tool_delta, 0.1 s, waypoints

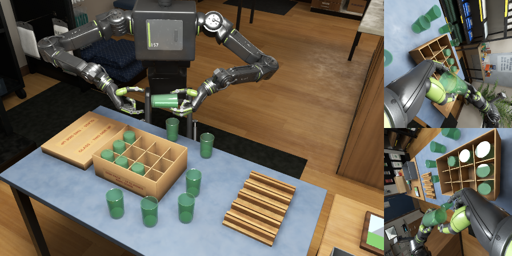R -176 714 1130, 100 0 -1, 0 82 -57, 43, tips 16 7 124, 15 86 125, 6 44 74, -10 40 66, -22 39 60. L -49 716 1138, -100 2 -1, -2 -65 76, 47, tips 14 -16 124, 24 -79 125, 6 -77 125, -10 -43 56, -22 -42 51. Base. Camera 981, 2 60 80, 100 -3 0

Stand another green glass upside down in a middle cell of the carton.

R495499522499500500499t500500500i500500500m500500500r500500500l500500500 L501501500500499500485t502476495i498515498m500513497r500500500l500500500 B500500500
